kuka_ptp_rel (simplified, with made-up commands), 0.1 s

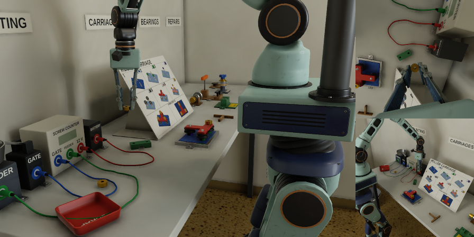R joints -3 40 -25 101 26 43 28, 530 -128 951, 4 2 -100, 89 44 4, 24. Torso joints 431. Base. Camera -19 826 1206, 34 -90 -28, -94 -35 -3

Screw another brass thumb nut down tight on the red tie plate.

PTP_REL {A1 1.51, A2 -1.02, A3 1.02, A4 2.46, A5 -0.90, A6 -1.56, A7 -4.79}
GRIP(13.0)
